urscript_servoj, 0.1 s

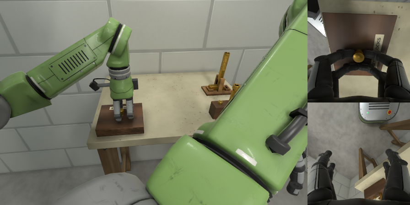R joints 7 -39 77 79 108 161 11, 391 -236 107, 0 0 -100, 0 100 0, 126, tips 18 -74 147, 18 74 147, -18 74 147, -18 -74 147. L joints -13 -31 50 92 123 144 3, 373 127 27, 1 -1 -100, 68 73 0, 14, tips 18 14 129, 18 -15 129, -18 -6 129, -18 6 129. Torso joints 685. Base. Camera 112 -220 383, 62 53 -58, 65 -76 0
servoj([0.1232, -0.6722, 1.3363, 1.3835, 1.8910, 2.8133, 0.1968]) # right
rq_move(0) # right
set_thumb([0.018, -0.074, 0.147]) # right
set_index([0.018, 0.074, 0.147]) # right
set_middle([-0.018, 0.074, 0.147]) # right
set_ring([-0.018, -0.074, 0.147]) # right
servoj([-0.2280, -0.5368, 0.8687, 1.6116, 2.1511, 2.5171, 0.0553]) # left
rq_move(228) # left
set_thumb([0.018, 0.014, 0.129]) # left
set_index([0.018, -0.015, 0.129]) # left
set_middle([-0.018, -0.006, 0.129]) # left
set_ring([-0.018, 0.006, 0.129]) # left
set_torso([0.685])
set_base([0.000, 0.000, 0.0000])

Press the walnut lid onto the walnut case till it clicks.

servoj([0.1225, -0.6744, 1.3435, 1.3792, 1.8878, 2.8163, 0.1946]) # right
servoj([-0.2259, -0.5417, 0.8787, 1.6036, 2.1416, 2.5280, 0.0434]) # left
rq_move(254) # left
set_thumb([0.018, 0.009, 0.127]) # left
set_index([0.018, -0.004, 0.125]) # left
set_middle([-0.018, 0.004, 0.124]) # left
set_ring([-0.018, -0.004, 0.124]) # left
set_base([0.000, 0.000, -0.0004])
